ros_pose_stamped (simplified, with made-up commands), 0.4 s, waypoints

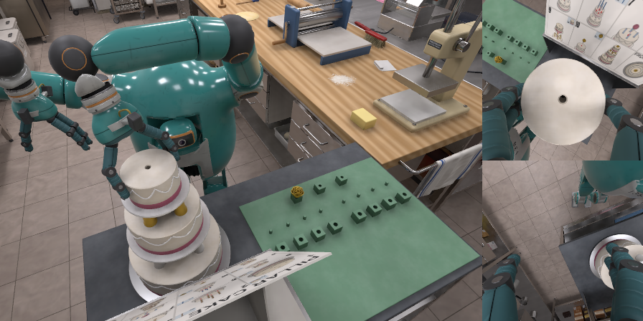R 261 -278 297, 0 0 -100, 0 100 0, 126, tips 0 -75 146, 12 74 147, -12 74 147. L 447 4 365, 25 32 -91, 74 -67 -3, 106, tips 0 64 145, 12 -60 147, -12 -60 147. Base. Camera 854 168 786, -71 4 -71, 8 100 -2
right_pose: {position: {x: 0.2608, y: -0.2779, z: 0.2971}, orientation: {x: 0.000, y: 1.000, z: 0.000, w: 0.001}}
right_gripper: {position: 0.1261}
right_thumb: {thumb_x: 0.0000, thumb_y: -0.0749, thumb_z: 0.1456}
right_index: {index_x: 0.0115, index_y: 0.0736, index_z: 0.1467}
right_middle: {middle_x: -0.0115, middle_y: 0.0736, middle_z: 0.1467}
left_pose: {position: {x: 0.4471, y: 0.0035, z: 0.3645}, orientation: {x: -0.896, y: -0.391, z: -0.184, w: 0.099}}
left_gripper: {position: 0.1063}
left_thumb: {thumb_x: 0.0000, thumb_y: 0.0636, thumb_z: 0.1454}
left_index: {index_x: 0.0115, index_y: -0.0597, index_z: 0.1466}
left_middle: {middle_x: -0.0115, middle_y: -0.0598, middle_z: 0.1467}
base: {forward: 0.0000, left: 0.0000, turn_left: 0.000}

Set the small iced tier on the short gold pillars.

right_pose: {position: {x: 0.2607, y: -0.2780, z: 0.2973}, orientation: {x: 0.000, y: 1.000, z: 0.000, w: 0.001}}
left_pose: {position: {x: 0.4461, y: 0.0017, z: 0.3835}, orientation: {x: -0.897, y: -0.391, z: -0.183, w: 0.101}}
left_gripper: {position: 0.1261}
left_thumb: {thumb_x: 0.0000, thumb_y: 0.0769, thumb_z: 0.1444}
left_index: {index_x: 0.0115, index_y: -0.0749, index_z: 0.1457}
left_middle: {middle_x: -0.0115, middle_y: -0.0750, middle_z: 0.1458}
